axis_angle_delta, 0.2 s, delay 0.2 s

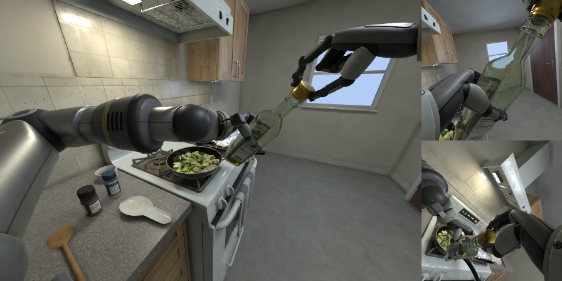R 540 18 435, 35 52 -78, 31 72 62, 24, tips 13 21 104, 21 58 105, 5 58 106, -9 36 47, -19 35 42. L 599 96 308, 46 -59 -67, -86 -11 -50, 58, tips 13 -3 106, 17 -76 107, 3 -71 107, -11 -74 102, -23 -74 92. Head 28 22. Camera 223 44 441, 82 43 -37, 47 -88 0

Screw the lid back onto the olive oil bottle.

right position: -0.1 0.0 0.0; gripper: 0.9; thumb: 0.4 3.0 -1.2; index: -0.3 -1.7 -0.6; middle: 0.0 -1.4 -0.6; ring: 0.0 0.0 0.0; little: 0.0 0.0 0.0
left position: -0.1 0.0 0.1; rotation: 0.79 -0.59 -0.13 0.5; gripper: 4.3; thumb: -0.2 -3.2 -0.3; index: 0.1 0.9 0.1; middle: 0.0 1.5 -0.3; ring: 0.0 0.1 0.0; little: 0.1 0.3 0.1
